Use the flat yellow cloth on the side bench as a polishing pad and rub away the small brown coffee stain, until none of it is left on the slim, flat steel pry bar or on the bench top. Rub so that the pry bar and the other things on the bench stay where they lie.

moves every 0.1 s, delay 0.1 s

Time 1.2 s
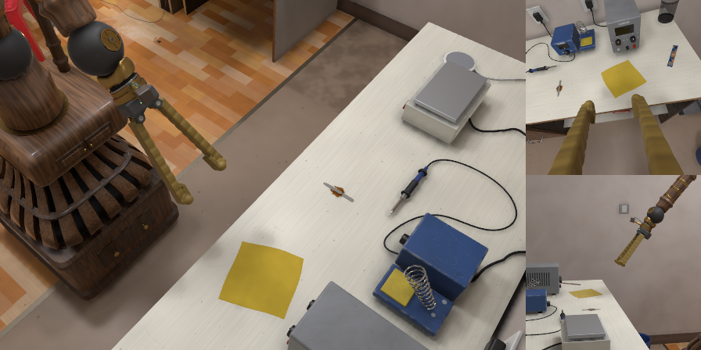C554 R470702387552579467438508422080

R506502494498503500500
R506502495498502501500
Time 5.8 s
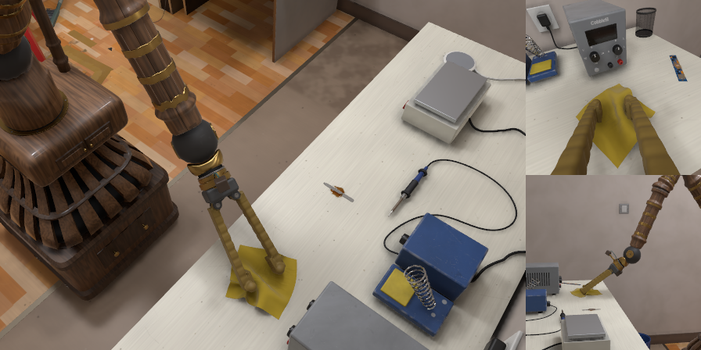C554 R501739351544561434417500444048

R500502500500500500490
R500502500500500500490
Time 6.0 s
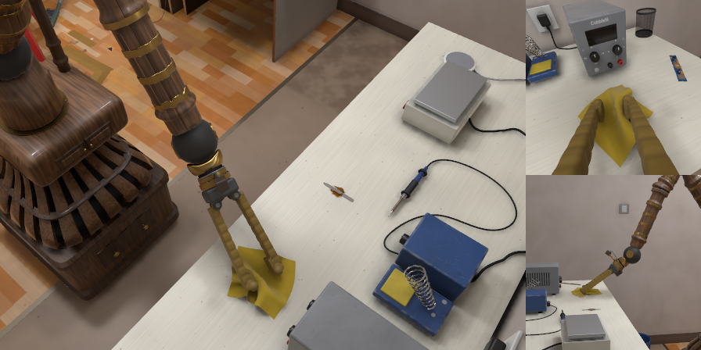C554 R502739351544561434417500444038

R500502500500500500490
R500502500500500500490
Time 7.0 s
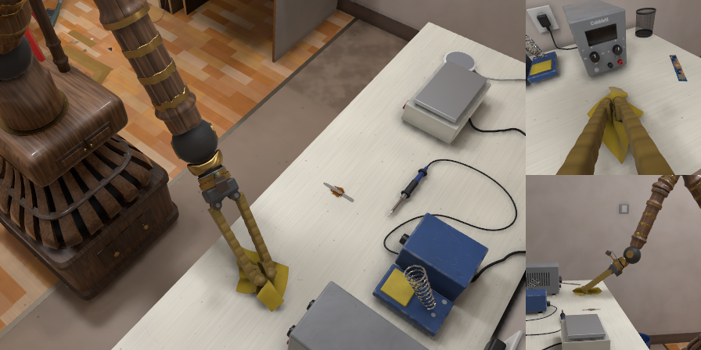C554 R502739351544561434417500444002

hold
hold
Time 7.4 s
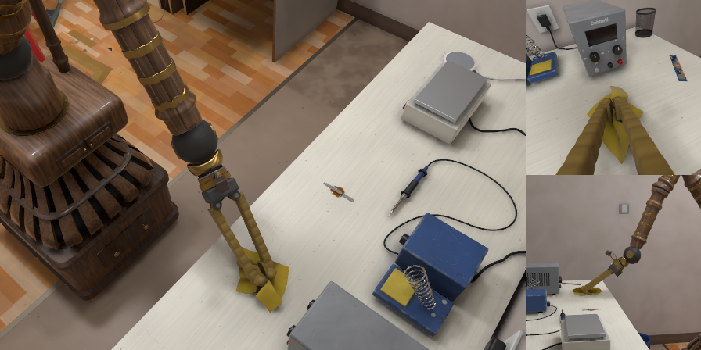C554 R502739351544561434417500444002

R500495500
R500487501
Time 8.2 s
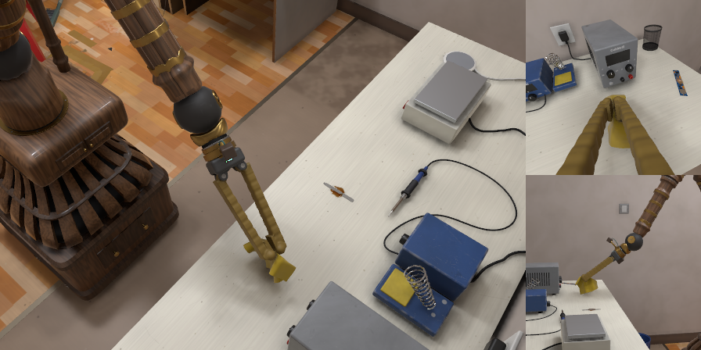C554 R507720359547561436420500441002

R531495541500493500500
R532498542500492499500
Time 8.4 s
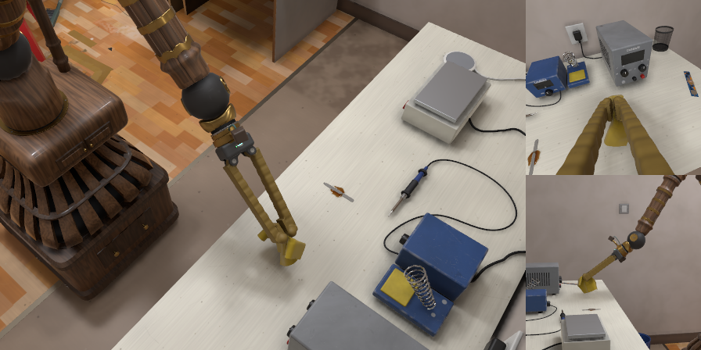C554 R514718368550561438423499437002

R532499542500491499500
R532500542500491499500
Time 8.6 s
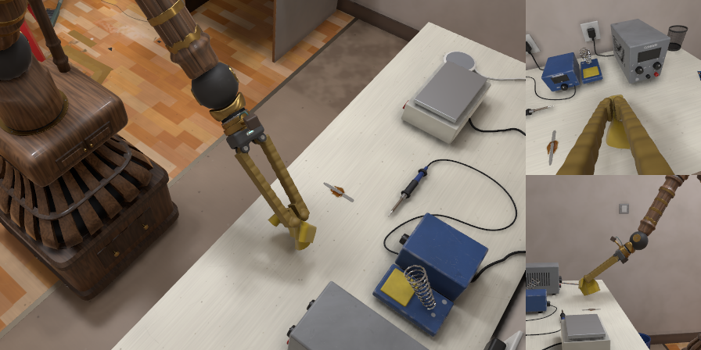C554 R521718377553561441426499433002

R532500542501492499500
R532500542501492499500
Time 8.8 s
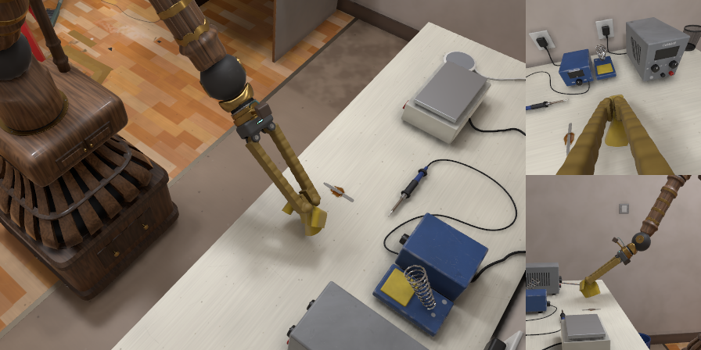C554 R528718386557560444430499428002

R531500542500493499500
R531500542500494499500
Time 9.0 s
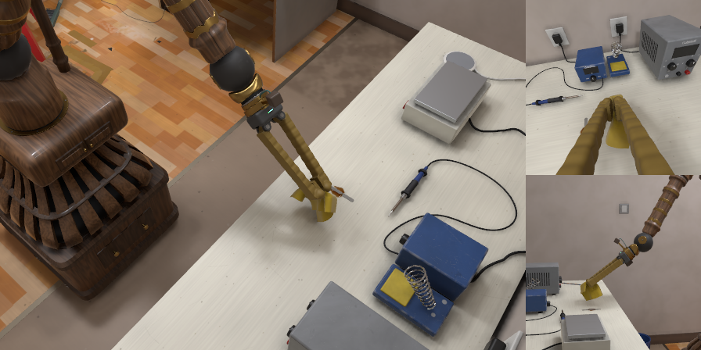C554 R534718395560560447434500425002

R530503540500495500500
R527507536501496500500
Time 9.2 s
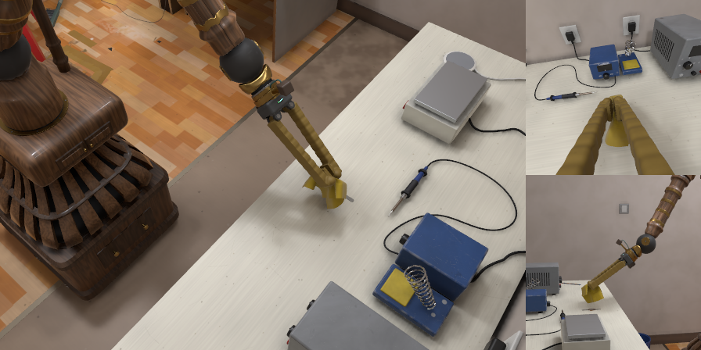C554 R541718405562560449436500423002

R519512524
R510515512
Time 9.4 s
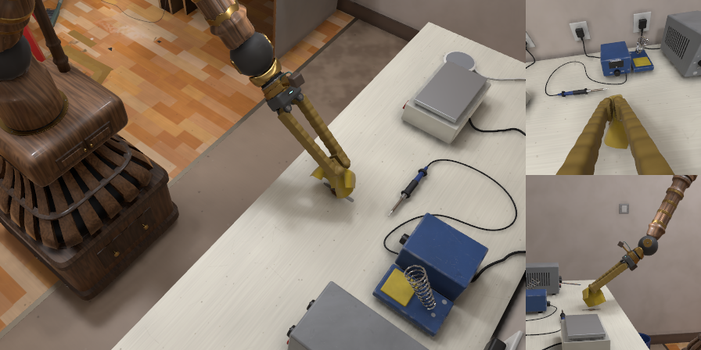C554 R546720412562560450438500422002

R504510505
hold
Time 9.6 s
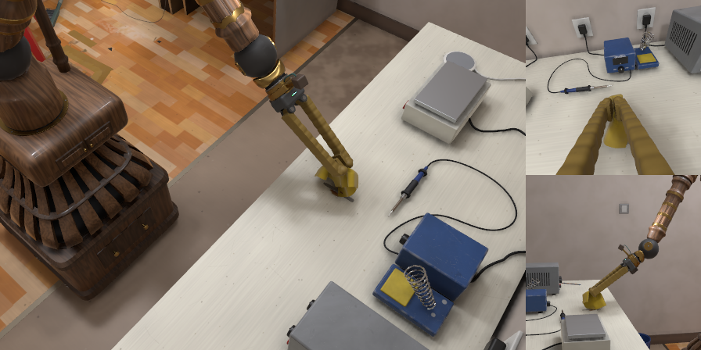C554 R548724414563560451438500421002

R499500500
hold
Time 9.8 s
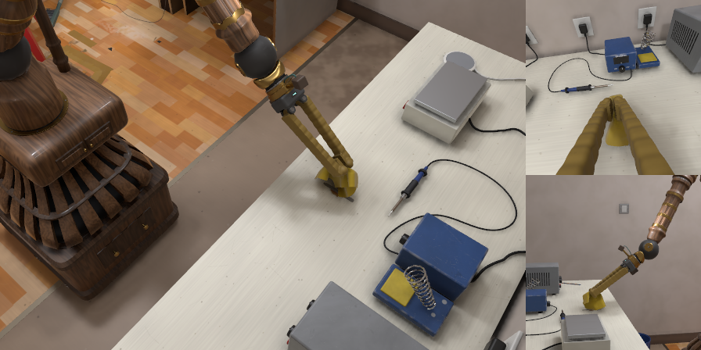C554 R548724414563560451439500421002

hold
hold
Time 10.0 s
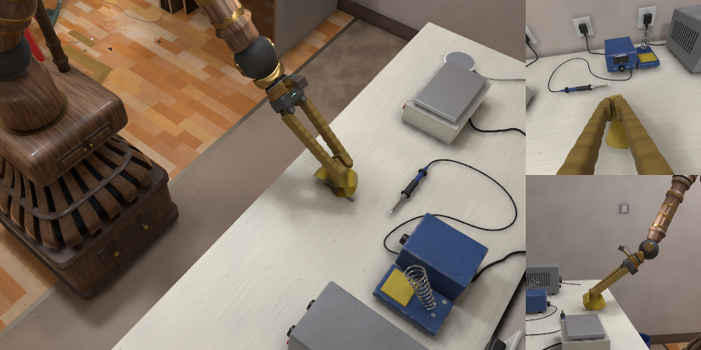C554 R548724414563560451439500421002

hold
hold
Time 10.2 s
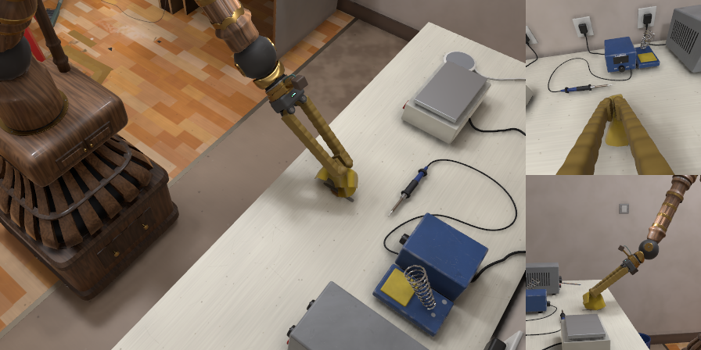C554 R548724414563560451439500421002

hold
hold
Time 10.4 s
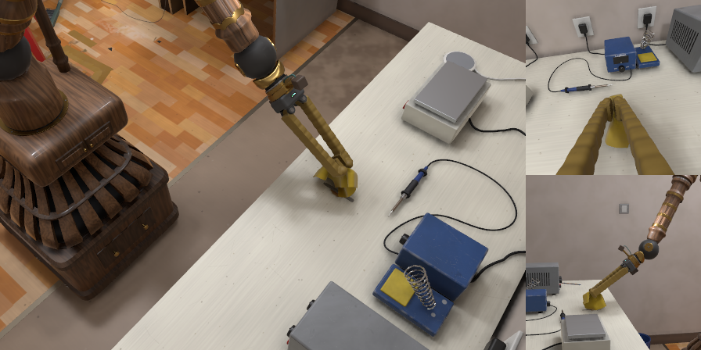C554 R548724414563560451439500421002

R500508500
R500518500
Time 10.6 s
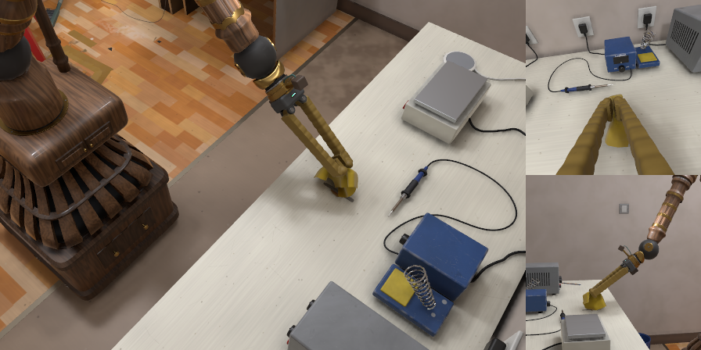C554 R548724414563560451439500421002

R500527500
R500531500
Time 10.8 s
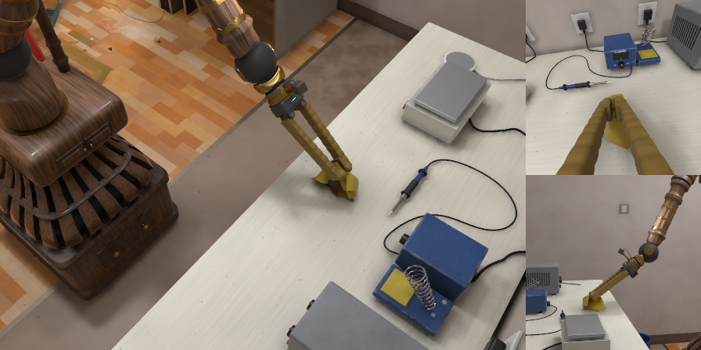C554 R548728414563560451439500421002

R500526500
R501517499
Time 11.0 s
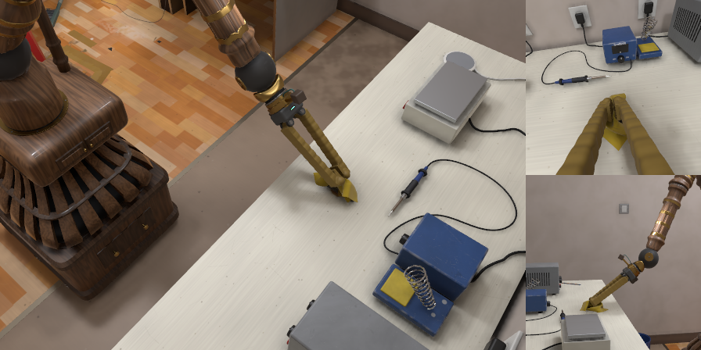C554 R548736414563560451438500421002

R505508496
R510503491
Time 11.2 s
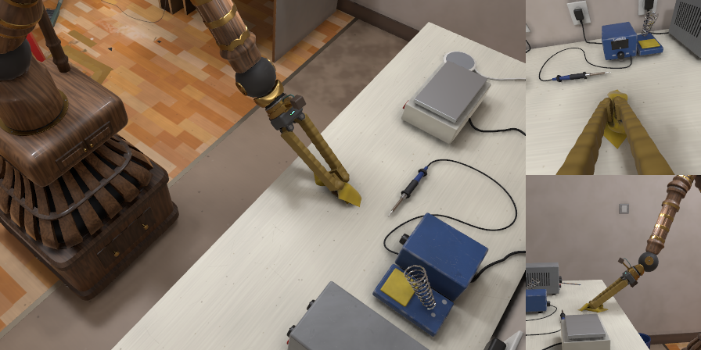C554 R548739414563560451438500421002

R513500489
R511500491
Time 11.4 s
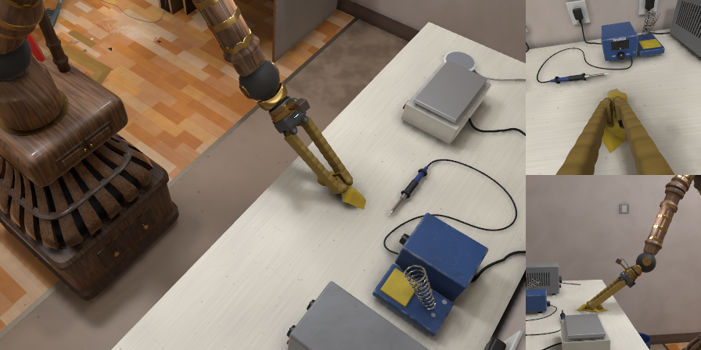C554 R550739412563560451438500421002

R502499499
R491500507
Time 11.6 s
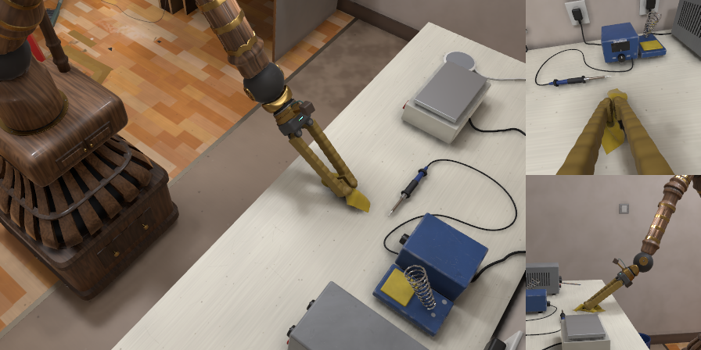C554 R553739410563561451438500421002

R486500511
R487498510
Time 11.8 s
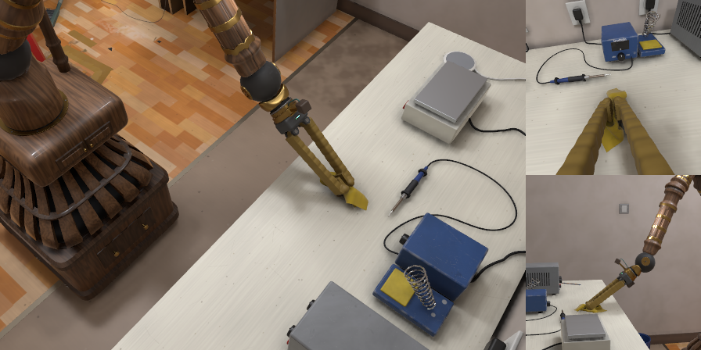C554 R550739412563560451439500421002

R490495505
R495493499
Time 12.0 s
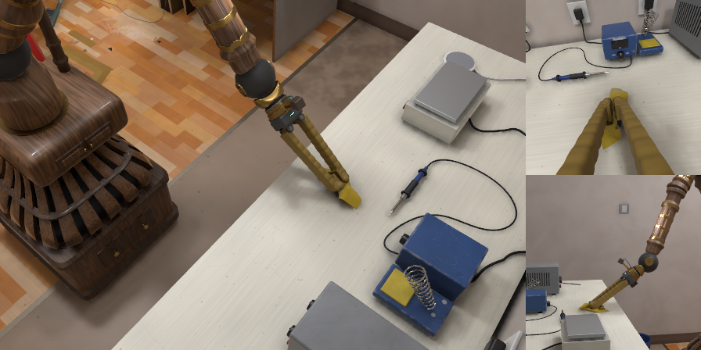C554 R548739413563560451439500421002

R498499495
R500505494
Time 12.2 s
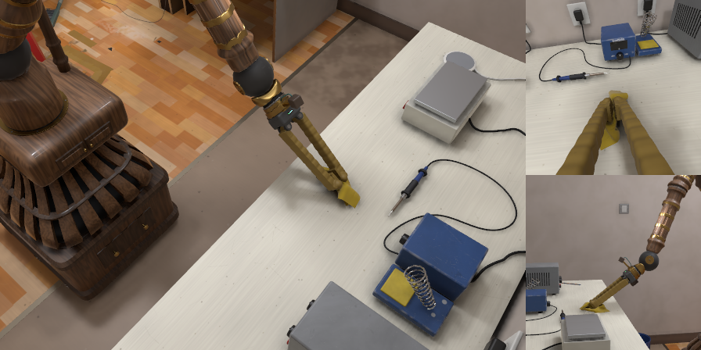C554 R547737413563560451439500421002

R504506492
R510503491
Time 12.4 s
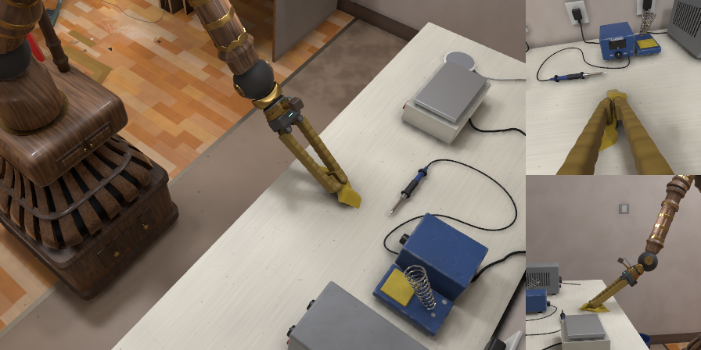C554 R547739412563560451439500421002

R513500490
R511500491
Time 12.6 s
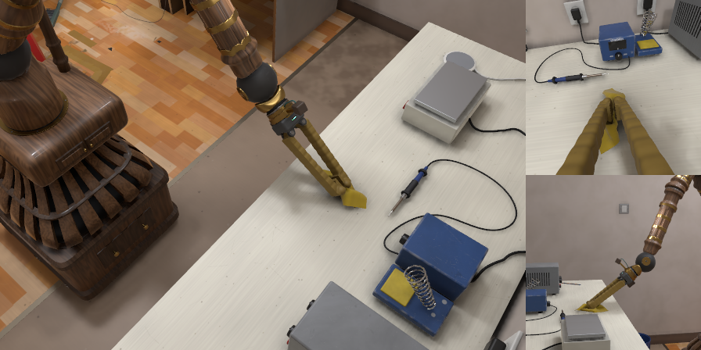C554 R550739410563560451439500421002

R501500498
R491500506
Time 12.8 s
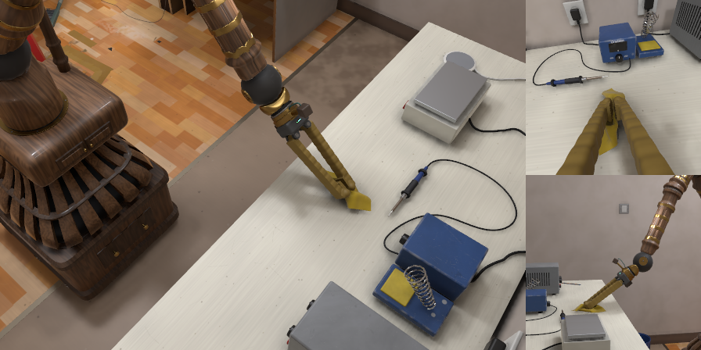C554 R552739408563561451439500421002

R486500511
R487499511
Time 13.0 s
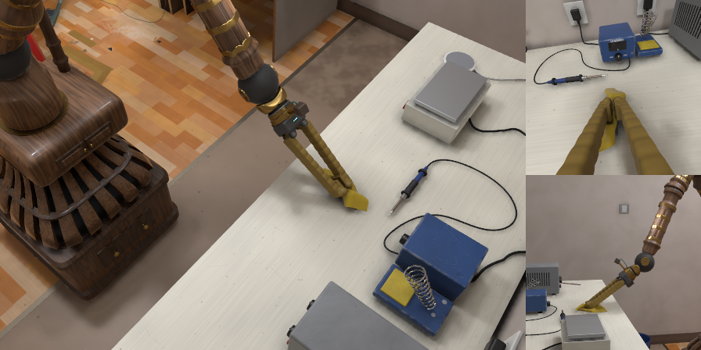C554 R550739409563560451439500421002

R491495505
R495492499
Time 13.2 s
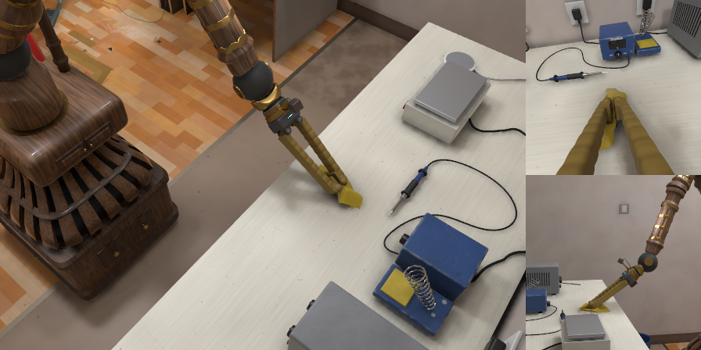C554 R546739412563560451439500421002

R497497496
R499504494
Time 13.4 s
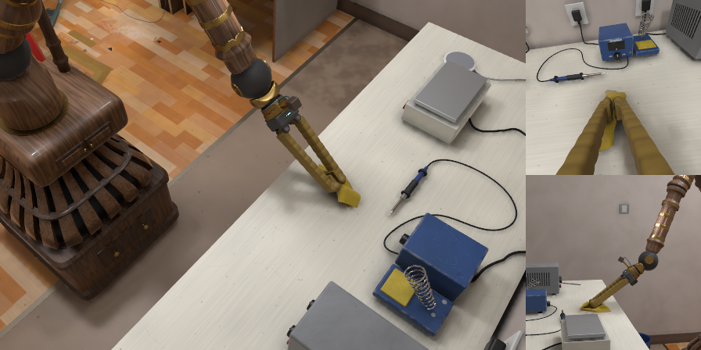C554 R546737412563560451439500421002

R505506492
R510503490
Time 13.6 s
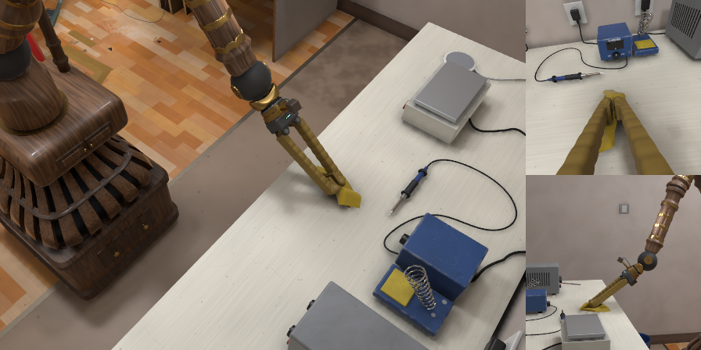C554 R546739410563560451439500421002

R512501489
R511500491
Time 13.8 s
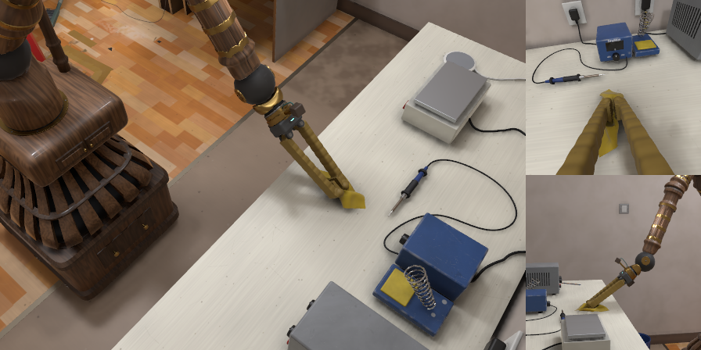C554 R548739408563560451438500421002

R502500499
R492500507
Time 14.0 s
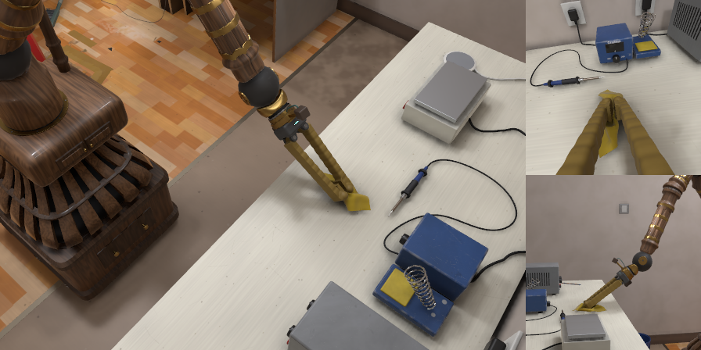C554 R550739406563561451438500421002

R487499511
R487499511
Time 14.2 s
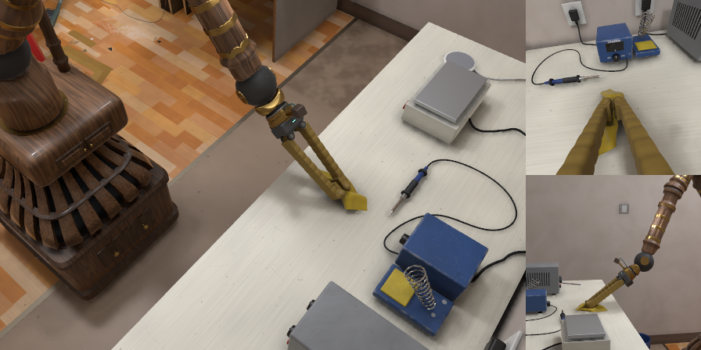C554 R548739408563560451439500421002

R492500507
hold
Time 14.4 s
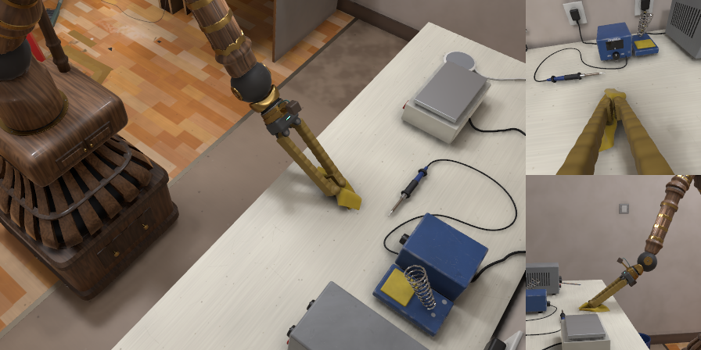C554 R545739411563560451439500421002

R499500500
hold
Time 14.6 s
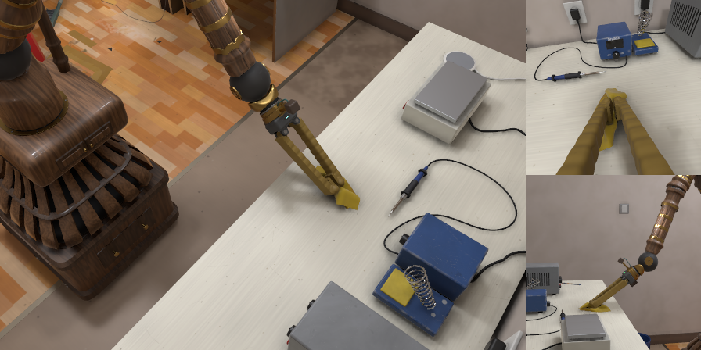C554 R545739411563560451439500421002

hold
hold
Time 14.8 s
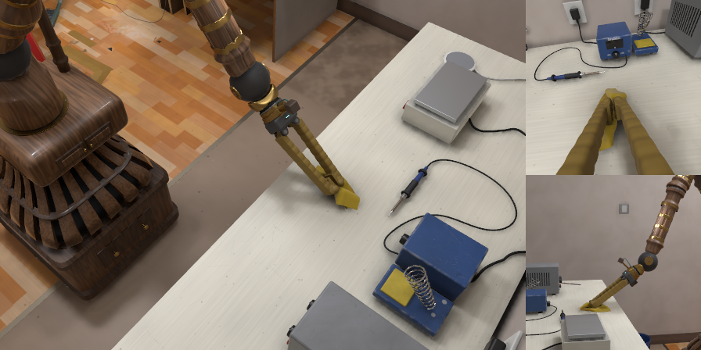C554 R545739411563560451439500421002

hold
hold
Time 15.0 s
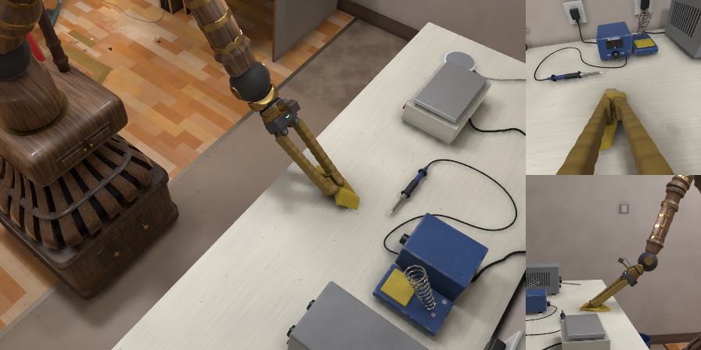C554 R545739411563560451439500421002

hold
hold
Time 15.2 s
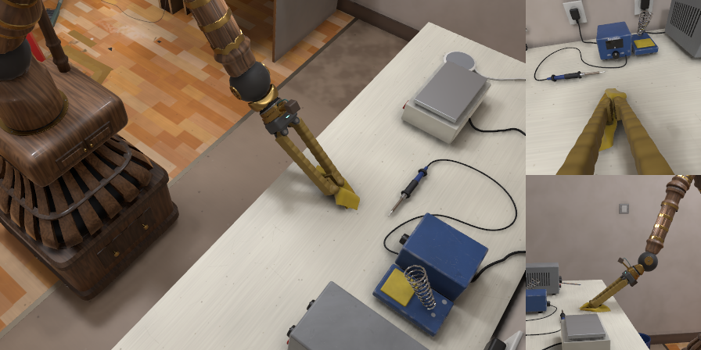C554 R545739411563560451439500421002

R500493500
R500485499
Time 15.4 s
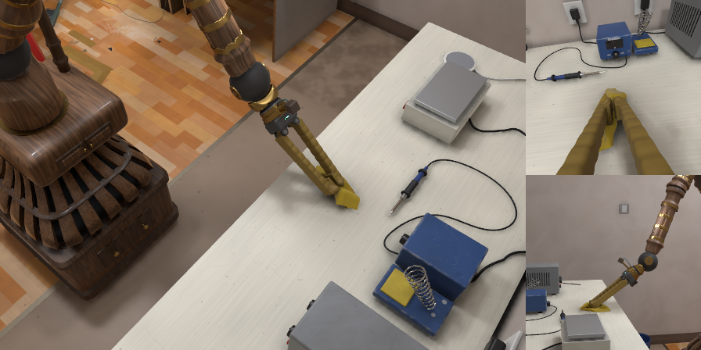C554 R545739411563560451439500421002

R498472498
R496461495
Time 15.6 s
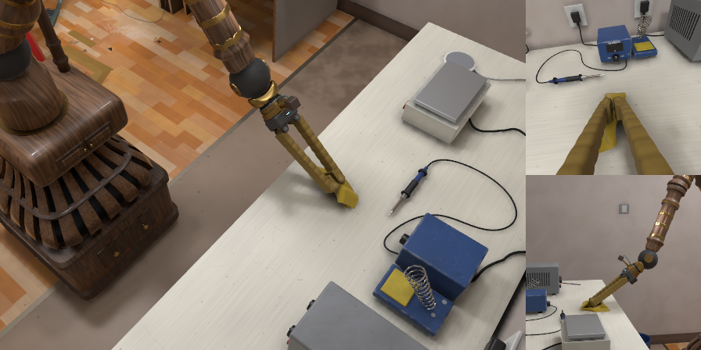C554 R545735410563560451438500421002

R490457487500501500500
R484461478500502500500
